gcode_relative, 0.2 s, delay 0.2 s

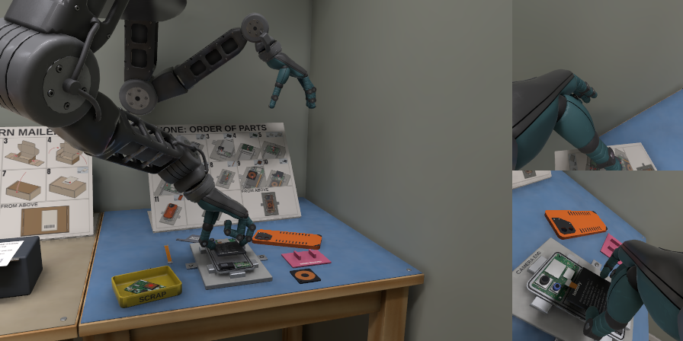R 162 -24 38, -1 0 -100, 100 0 -1, 33, tips 15 14 111, 15 80 113, 7 45 63, -10 43 56. L 402 220 328, 0 0 -100, -100 0 0, 96, tips 15 12 123, 21 -106 124, 4 -106 125, -13 -107 122. Base. Camera -23 -805 368, 30 93 -20, 95 -30 1

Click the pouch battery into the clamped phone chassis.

T1 G91 G1 X0.0 Y0.0 Z0.0 A0.0 B0.0 C0.0 S17.8
